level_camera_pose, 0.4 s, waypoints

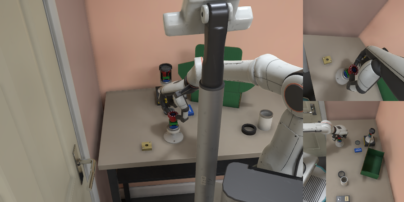R 51 748 990, 0 100 0, -64 0 77, 21, tips 24 37 154, 24 95 156, 9 64 89, -14 61 79, -31 60 72. Base. Camera 854, -3 56 83, 100 5 0
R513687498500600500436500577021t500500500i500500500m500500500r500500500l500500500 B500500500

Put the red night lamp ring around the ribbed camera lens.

R513689498501600500436500577005t500505498i501494498l501500500
